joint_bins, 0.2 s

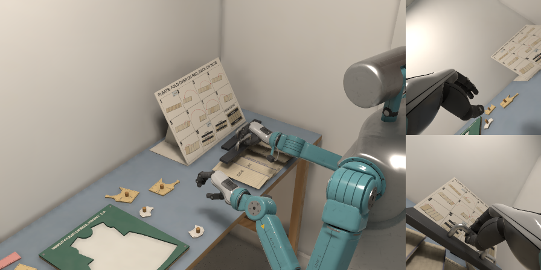R joints 22 11 -19 100 -38 -32 56, 645 -193 79, 76 1 -64, 64 -12 76, 0, tips 15 36 124, 21 45 124, 4 41 122. L joints 5 25 -14 134 -12 -42 33, 523 202 140, 74 -8 -67, -66 8 -74, 27, tips 15 -26 124, 21 -68 125, 4 -67 125. Torso joints 257. Base. Camera -173 1173 1056, 50 -69 -52, -81 -59 0

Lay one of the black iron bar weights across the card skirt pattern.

128 128 128 127 127 128 129 1 128 128 128 128 128 128 128 128 128 128 128 128 128 128 128 128 72 128 128 128 128 128 128 128 128 128 128 128 128 128
